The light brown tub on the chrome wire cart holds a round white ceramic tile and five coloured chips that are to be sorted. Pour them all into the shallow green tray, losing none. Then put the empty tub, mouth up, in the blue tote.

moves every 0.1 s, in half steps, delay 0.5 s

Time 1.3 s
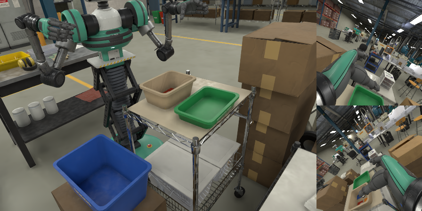C532 R404541478593527524526497403096t515488623i521606624m504606625r487607622l472604602e342610518 L535545526510531405406533501096t515512623i521394624m504394625r487393622l472396602e497615609

hold
R500504500e488502504 L500504500e492508491
R502518499e471510508 L502518499e478526476
R500536497e460524511 L502536499e470546465
R500550497e463538512 L500552497e467558465
R502558499e471546515 L500560497e466562471
R501552502e481544508 L502552499e476556473
R501546502e486542501 L501546502e483552473
R500544500e488540497 L500542503e486550470
R498544501e489542499 L498542501e485550468
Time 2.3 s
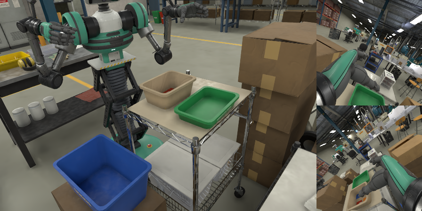C532 R404547477593527524525497403096t515488623i521606624m504606625r487607622l472604602e338612520 L535550526510531405406533501096t515512623i521394624m504394625r487393622l472396602e493619606

R498536501e489538493 L498534501e488544463
R498522501e490526488 L498520501e493532459
R498506501e491510492 L497504503e493514469
Le493500488
R498496504
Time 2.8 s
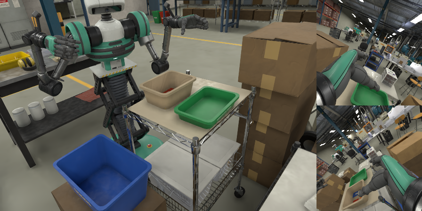C532 R404560477593527524525497403096t515488623i521606624m504606625r487607622l472604602e333623522 L535563525510531405406533501096t515512623i521394624m504394625r487393622l472396602e487634599

hold
hold
L496504495505500496500t500496501i500504501m500504500r500505500l500503502e509502508
L490508490511502494500t500490501i500510501m500510500r500510500l500507504e524500517
L477512485518504488500t500489501i500512501m500512500r500512500l500509504e541496529
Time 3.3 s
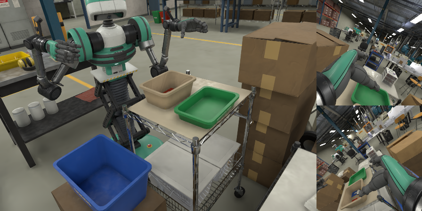C532 R404563477593527524525497403096t515488623i521606624m504606625r487607622l472604602e330629520 L535567526510531405406533501096t515512623i521394624m504394625r487393622l472396602e485641591

L467516478526506484500t500487500i500512500m500512500r500512500l501510504e557488536
L450524466540512476500t500488500i500511500m500512500r500512500l501508503e568476533
L438532455550518470500t500488500i500511500m500512500r500512500l500509502e564464513
L426538446559524465500t500488500i500511500m500512500r500512500l500509501e557456491
L421542443565530463500t500495500i500502500m500501500r500505500
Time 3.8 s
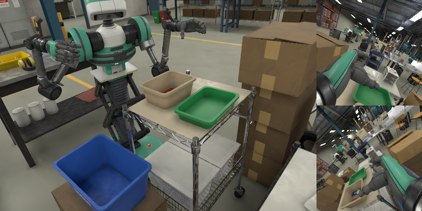C532 R404564478593527524525497403096t515488623i521606624m504606625r487607622l472604602e330629521 L533568525510535407407536503088t515505624i521403626m504401625r487401622l472401605e486641593

L421542443565536463500t501482497i500508499m500504499r500504500l500506500
L422542445564540464500t500499500i500503500m500504500
L426542446562546468500t500494499i500506499r500502500
L430542448559550471500t499505501i500499500
L432542450557556475500i500499500
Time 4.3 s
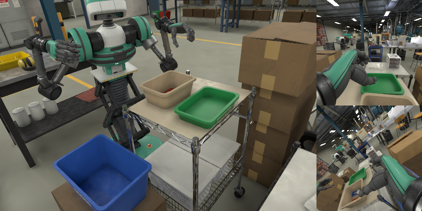C532 R404564478593527524525497403096t515488623i521606624m504606625r487607622l472604602e330629521 L519577515511567426420550534051t515486625i521420626m504420625r488420622l473416609e501634597

L434542453555558479500
L438542455553562483500t500502500e501444456
L442544457551566487500e506440462
L449542462549568494500e507434467
L451544465547568501500e506430469
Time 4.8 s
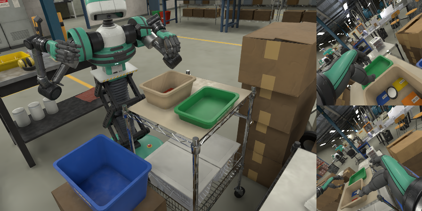C532 R404564478593527524525497403096t515488623i521606624m504606625r487607622l472604602e330629521 L500589503514593467457536583041t515480624i521425625m504424625r488423622l473421609e508620586

L457540468545570508500e506422472
L463542470543570515500e498420468
R500500500 L470538475540566521500e484428467
L479536481537558524500e469436461
L486528486530546525500e462452462
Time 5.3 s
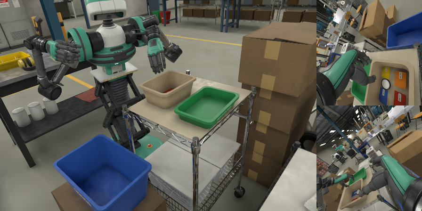C532 R404564478593527524525497403096t515488623i521606624m504606625r487607622l472604602e330629521 L486600494518598504513494599044t515483624i521424625m504424625r488423622l473421609e508606575

L492522491523534522500e458474467
L496514495515522516500e463486470
L497508497509514508500
hold
L498500501501502502500
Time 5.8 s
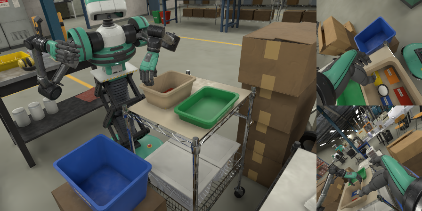C532 R404564478593527524525497403096t515488623i521606624m504606625r487607622l472604602e330629521 L478611488514594530565468569044t515483624i521424625m504424625r488423622l473421609e506587566

hold
hold
L500520500
L498542501500498500500t500497500i500502500m500503500r500503500l500503500
L500560503t500492500i500508500m500509500r500508500l500508500
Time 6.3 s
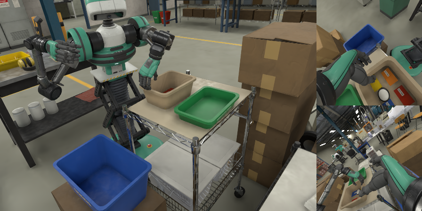C532 R404564478593527524525497403096t515488623i521606624m504606625r487607622l472604602e330629521 L477613488510592538578469555044t515483624i521424625m504424625r488423622l473421609e498582560

L503564503t500488500i500511500m500512500r500512500l500512500
L504562505t500489500i500511500m500512500r500512500l500512500
L507558505t500490500i500511500r500511500l500511500
L508552507t500497500i500505500m500506500r500505500l500505500
L506550508t500497500i500504500r500504500l500503500
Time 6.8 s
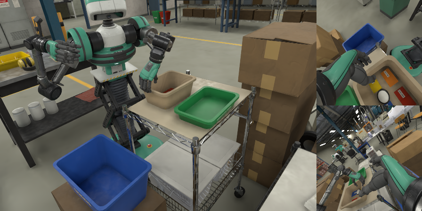C532 R404564478593527524525497403096t515488623i521606624m504606625r487607622l472604602e330629521 L477619488509592538577469555041t515481624i521425625m504426625r488424622l472423609e498585561

L505542506t500501500i500501500m500501500
L505534506t501490497i500506498m500503498
L503520503t500498500i500501500m500501500
Lt500494498i500503499m500502499r500502500l500502500
Lt501485494i499508497m500504498r500505500l500505500
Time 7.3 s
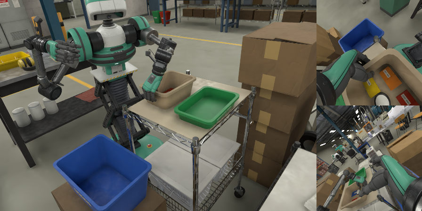C532 R404564478593527524525497403096t515488623i521606624m504606625r487607622l472604602e330629521 L479634489509592538577469555013t515468624i521440625m504440626r488440622l472438609e500593563

Lt503473488i499515494m500508497r500505500l500506500
Lt505467482i499520491m500509496
L500498500i499521490
Lt505468481i499522489m501510495r500502500l500502500
Lt505468481i500523489r500503499
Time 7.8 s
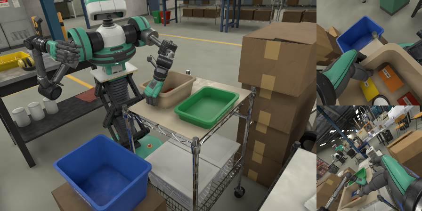C532 R404564478593527524525497403096t515488623i521606624m504606625r487607622l472604602e330629521 L479640490509592538577469555004t515462623i521444625m504443624r488443622l472441609e501597565

Lr501507497
Lt504467481
hold
hold
hold
L501498502
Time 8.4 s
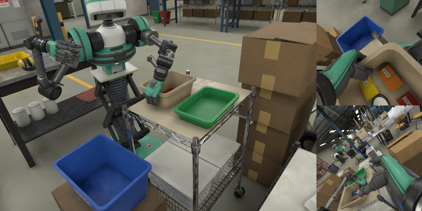C532 R404564478593527524525497403096t515488623i521606624m504606625r487607622l472604602e330629521 L479640490509592538577469556000t516459622i520445625m504446624r487448622l472447609e501597565

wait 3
L500488500
L500476500
L498456501e505474496
L497440500
L498430501
L498432501
L500446500
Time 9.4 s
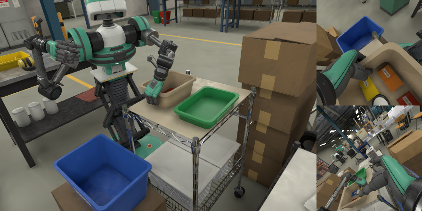C532 R404564478593527524525497403096t515488623i521606624m504606625r487607622l472604602e330629521 L480639490509592538577469555000t515459622i519445625m504446624r488449622l472447609e501597565

L500462500
L500480500
hold
hold
hold
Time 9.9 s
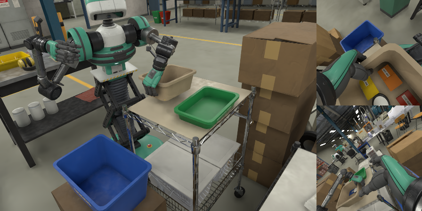C532 R404564478593527524525497403096t515488623i521606624m504606625r487607622l472604602e330629521 L479626490509592538577470556000t515459622i519445625m504446624r488449622l472447609e502590564

L498498501502500496500
L500496500t503467481i500523489m501511495r501504498
L501482492497494503500
L505468481492486509500
L509452467486476511500
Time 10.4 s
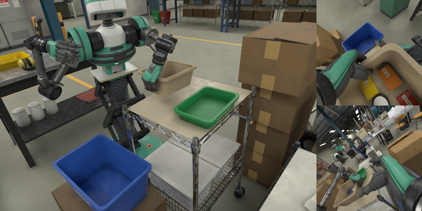C532 R404564478593527524525497403096t515488623i521606624m504606625r487607622l472604602e330629521 L480621490509592538577470556000t515459622i519445625m504446624r488449622l472447609e502588563

L515446455480466513500
L521442447477460513500
L529444443477456513500
L538444442478454510500
L546448440475454507500
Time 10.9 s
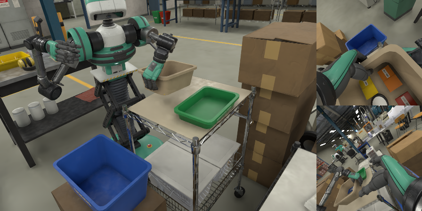C532 R404564478593527524525497403096t515488623i521606624m504606625r487607622l472604602e330629521 L480617487503594534575475562000t515459622i521445625m504446624r488448622l472447609e502587563

L555450441475454504500e513482510
L562452443475454504500e510484510
L571454445476454502500e510484510
L580454449474454500500e509484511
L587462455475452497500e512490511
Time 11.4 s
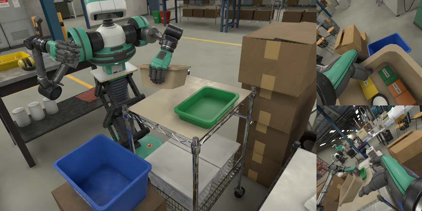C532 R404564478593527524525497403096t515488623i521606624m504606625r487607622l472604602e330629521 L487604472483598512548498588000t515459622i521445625m504446624r488448622l472447609e504584564

L591458460473454496500e509490511
L595464468475454492500e509494511
L600466474475456492500e510492512
L600468481476458489500e510494512
L602468487474458487500e511494514
